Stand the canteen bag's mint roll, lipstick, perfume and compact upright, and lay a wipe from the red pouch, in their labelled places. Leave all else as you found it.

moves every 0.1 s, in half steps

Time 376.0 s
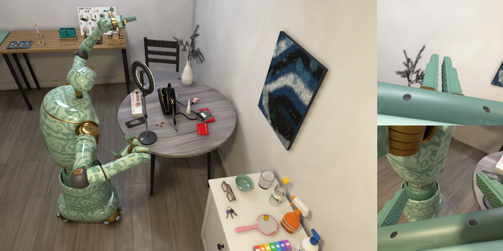C541 R419749488432537564556470577110e391731420 L416654698595484528528497404008e316717677

B482448523
B482447523
B482447524
B482446525
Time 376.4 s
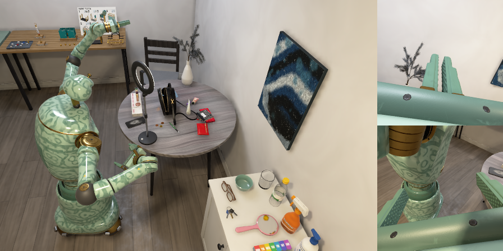C541 R426749471428537558550470581110e404731401 L408654679592484535535497406008e310717652

B481446524
B481446524
B482446524
B482447524
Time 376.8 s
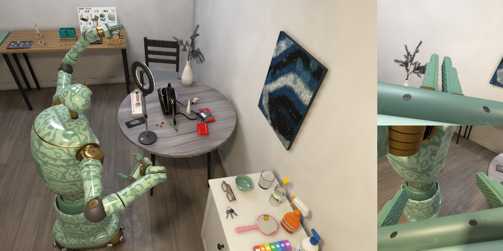C541 R435749454424537553544470585110e418731383 L401654661590484541541497409008e306717626

B482448524
B482448523
B482449523
B483450522
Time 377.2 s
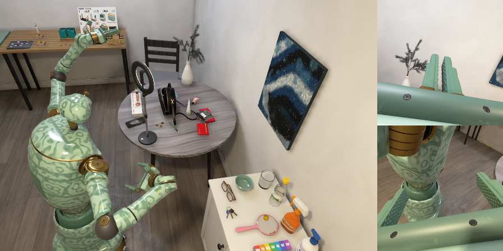C541 R444749440420537548539470587110e433731366 L397654644587484547547497412008e303717601

B483452522
B484453521
B484455520
B485457519
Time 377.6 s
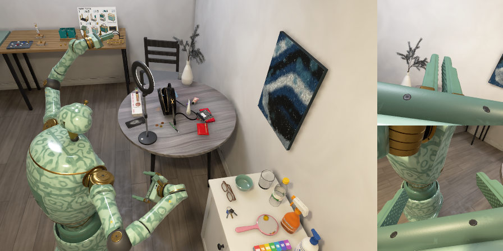C541 R455749425417537542533470590110e447731352 L393654625583484553553497415008e303717578

B486460518
B487462517
B487464516
B488466515
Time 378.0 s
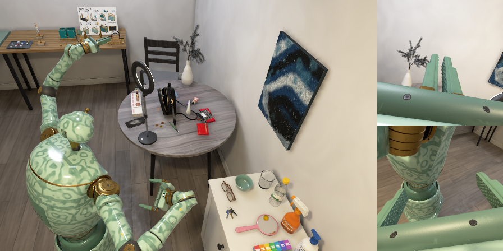C541 R463749414415537538528470591110e460731341 L391654611580484557558497418008e304717559

B489469514
B490473513
B492476511
B493478510
